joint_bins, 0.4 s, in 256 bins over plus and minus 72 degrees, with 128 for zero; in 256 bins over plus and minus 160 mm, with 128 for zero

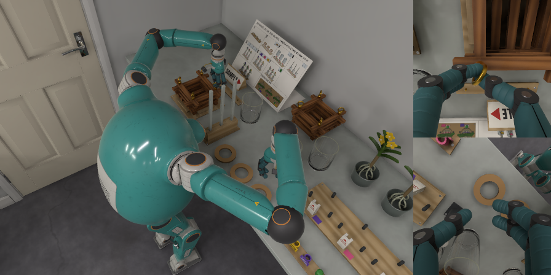R joints 95 102 -68 134 112 -90 -80, 305 -312 206, -1 -1 -100, -70 71 0, 25, tips 0 -22 146, 12 21 147, -12 20 146. L joints 76 71 -52 108 -88 98 140, 445 264 139, -1 1 -100, 6 100 1, 1, tips 0 0 142, 12 -6 143, -12 -31 146. Torso joints 474. Base. Camera -232 -705 1178, 34 53 -78, 85 -53 1

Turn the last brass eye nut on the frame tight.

128 128 128 128 128 128 128 51 128 128 128 128 128 128 128 128 128 127 128 130 129 128 128 56 0 128 128 128 128 128 128 128 128 128 128 128 128 128
